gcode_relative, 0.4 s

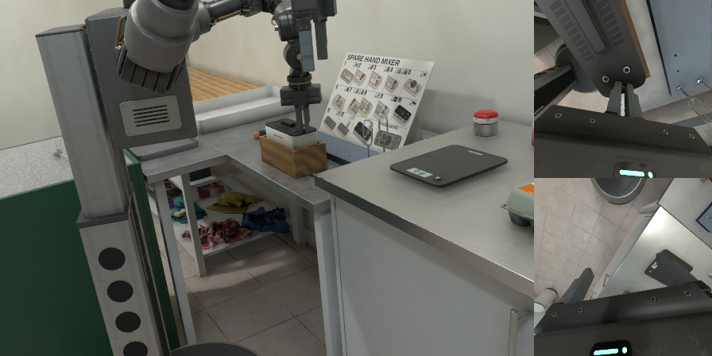R 380 -259 399, 0 0 -100, 46 89 0, 110. L 434 173 138, 0 0 -100, 94 -34 0, 8. Base. Camera 132 -1268 568, 11 93 -36, 98 -17 -12

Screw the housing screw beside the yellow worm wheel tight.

T2 G91 G1 X-0.3 Y0.0 Z0.0 A-0.3 B0.0 C-24.0 S4.9
